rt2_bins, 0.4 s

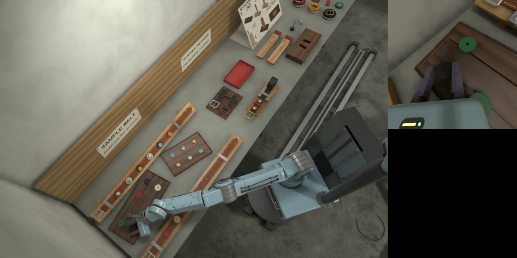R 951 22 27, 84 7 -54, 8 -100 0, 34. Base. Camera 639 283 1419, -9 -44 -89, -96 29 -5

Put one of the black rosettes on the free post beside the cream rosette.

0 122 127 151 128 128 137 148 128 128 128
